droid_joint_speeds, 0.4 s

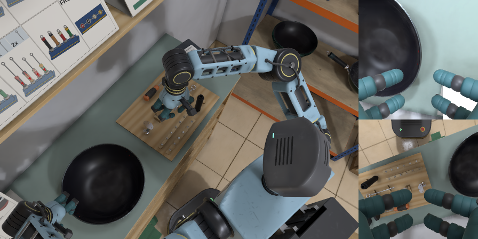R joints 130 -1 -97 70 130 -97 -19, 404 73 370, 0 0 -100, 0 100 0, 13, tips 19 -15 109, 19 15 109, -19 15 109, -19 -15 109. L joints 3 132 -34 98 -35 61 88, 366 517 191, 8 -17 -98, -34 92 -18, 33, tips 19 25 109, 19 -25 110, -19 -25 110, -19 25 110. Torso joints 726. Base. Camera 105 348 1090, 32 -34 -88, -60 -80 9

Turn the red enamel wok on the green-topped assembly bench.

[0.00, 0.00, 0.00, -0.01, 0.00, -0.01, -0.01, 0.88, 0.000, 0.000, 0.000, 0.000, 0.000, 0.000, 0.000, 0.000, 0.000, 0.000, 0.000, 0.000, 0.72, -0.24, -0.54, 0.00, -0.32, 0.17, 0.13, 0.70, 0.000, 0.000, 0.000, 0.000, 0.000, 0.000, 0.000, 0.000, 0.000, 0.000, 0.000, 0.000, -0.003, 0.000, 0.000, 0.000]
